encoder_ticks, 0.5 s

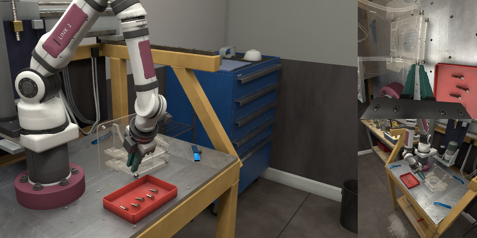R joints 64 33 136 28 46 75, 172 -127 48, 22 48 -85, -10 -86 -51, 9. Camera -449 -737 483, 76 56 -33, 59 -81 1
2779,2428,3597,2370,2567,2902,9

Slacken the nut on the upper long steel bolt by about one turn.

2704,2336,3704,2522,2377,2899,0
